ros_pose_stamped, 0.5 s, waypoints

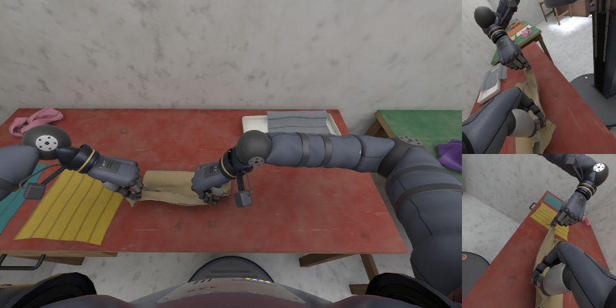R 318 59 918, -12 0 -99, 6 100 -1, 0, tips 15 38 124, 17 49 125, 6 45 63, -10 43 56, -22 41 51. L 330 272 918, -13 0 -99, -4 100 0, 0, tips 15 -43 124, 16 -57 125, 7 -45 63, -10 -43 56, -22 -41 51. Base. Head 0 54. Camera 123 0 1408, 58 0 -81, 0 -100 0
right_pose: {position: {x: 0.3178, y: 0.0589, z: 0.9177}, orientation: {x: -0.031, y: -0.998, z: 0.002, w: 0.063}}
right_gripper: {position: 0.0000}
right_thumb: {thumb_x: 0.0146, thumb_y: 0.0375, thumb_z: 0.1243}
right_index: {index_x: 0.0171, index_y: 0.0489, index_z: 0.1249}
right_middle: {middle_x: 0.0065, middle_y: 0.0449, middle_z: 0.0627}
right_ring: {ring_x: -0.0099, ring_y: 0.0430, ring_z: 0.0559}
right_little: {little_x: -0.0216, little_y: 0.0414, little_z: 0.0507}
left_pose: {position: {x: 0.3298, y: 0.2722, z: 0.9179}, orientation: {x: 0.019, y: -0.998, z: 0.000, w: 0.063}}
left_gripper: {position: 0.0000}
left_thumb: {thumb_x: 0.0148, thumb_y: -0.0432, thumb_z: 0.1242}
left_index: {index_x: 0.0159, index_y: -0.0570, index_z: 0.1252}
left_middle: {middle_x: 0.0068, middle_y: -0.0452, middle_z: 0.0632}
left_ring: {ring_x: -0.0101, ring_y: -0.0433, ring_z: 0.0558}
left_little: {little_x: -0.0216, little_y: -0.0414, little_z: 0.0506}
base: {forward: 0.0000, left: 0.0000, turn_left: 0.000}
head: {pan: 0.001, tilt: 0.948}

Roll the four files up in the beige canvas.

right_pose: {position: {x: 0.3629, y: 0.0572, z: 0.9394}, orientation: {x: -0.031, y: -0.995, z: 0.003, w: 0.097}}
right_thumb: {thumb_x: 0.0197, thumb_y: 0.0746, thumb_z: 0.1040}
right_index: {index_x: 0.0248, index_y: 0.0139, index_z: 0.1022}
right_middle: {middle_x: 0.0065, middle_y: 0.0446, middle_z: 0.0633}
right_ring: {ring_x: -0.0104, ring_y: 0.0426, ring_z: 0.0558}
right_little: {little_x: -0.0211, little_y: 0.0411, little_z: 0.0509}
left_pose: {position: {x: 0.3740, y: 0.2718, z: 0.9395}, orientation: {x: 0.019, y: -0.995, z: -0.003, w: 0.098}}
left_gripper: {position: 0.0006}
left_thumb: {thumb_x: 0.0205, thumb_y: -0.0790, thumb_z: 0.1028}
left_index: {index_x: 0.0238, index_y: -0.0222, index_z: 0.1046}
left_ring: {ring_x: -0.0102, ring_y: -0.0430, ring_z: 0.0558}
left_little: {little_x: -0.0209, little_y: -0.0406, little_z: 0.0512}
head: {pan: -0.001, tilt: 0.948}
